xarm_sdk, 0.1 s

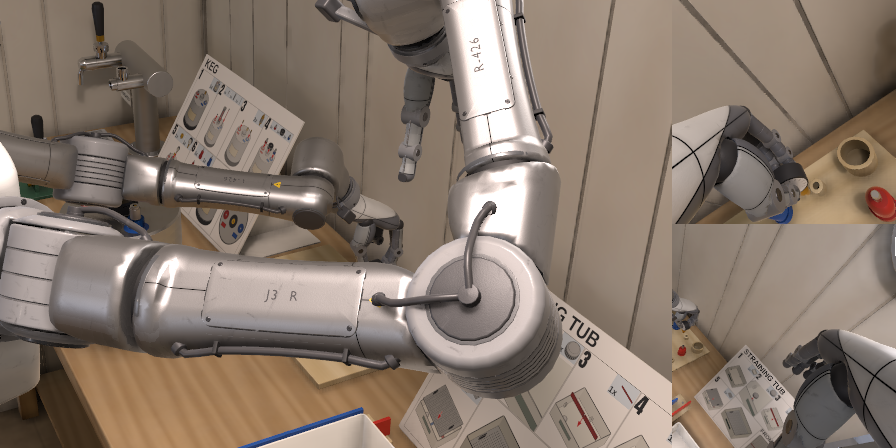R 499 -334 538, 0 0 -100, 100 0 0, 104, tips 9 -10 133, 25 112 135, 7 113 135, -11 113 131. L 812 18 108, 1 0 -100, -96 28 -1, 12, tips 16 -34 134, 26 -62 135, 7 -63 135, -11 -45 61. Base. Camera -288 -938 980, 63 61 -48, 70 -71 3
right.set_servo_cartesian([499.3, -334.1, 537.7, -179.9, -0.2, 90.0])
right.set_gripper_position(850)
right.move_thumb(8.8, -10.0, 133.1)
right.move_index(24.9, 112.2, 134.9)
right.move_middle(6.5, 112.7, 135.3)
right.move_ring(-11.4, 113.1, 131.3)
left.set_servo_cartesian([812.3, 17.8, 108.3, -179.7, 0.3, -106.1])
left.set_gripper_position(98)
left.move_thumb(15.9, -34.3, 133.6)
left.move_index(25.8, -62.4, 135.0)
left.move_middle(6.9, -62.6, 134.9)
left.move_ring(-10.6, -45.1, 61.2)
base.move(0.0, 0.0, 0.0)

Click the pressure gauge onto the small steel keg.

right.set_servo_cartesian([499.2, -332.8, 538.3, -179.9, -0.1, 90.0])
left.set_servo_cartesian([785.8, 50.6, 140.0, -180.2, -0.2, -105.6])
left.set_gripper_position(1)
left.move_thumb(19.2, -65.7, 120.4)
left.move_index(22.5, -46.2, 128.1)
left.move_middle(5.8, -47.2, 127.1)
left.move_ring(-11.6, -46.1, 60.2)
base.move(0.2, 0.1, 0.0)
